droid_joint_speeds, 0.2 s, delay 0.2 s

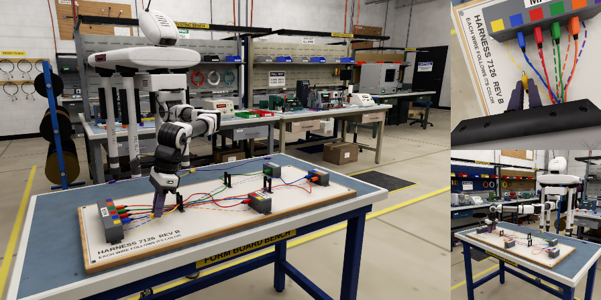R joints 4 89 87 58 83 81 43, 781 -420 55, -6 -25 -96, -97 26 0, 11. Torso joints 614. Base. Camera 1488 -805 437, -71 66 -25, 68 73 -1

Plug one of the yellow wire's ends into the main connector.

[0.34, 0.00, 0.00, -0.46, -0.01, 0.00, 0.12, 1.00, 0.000, 0.000, 0.000, 0.00]
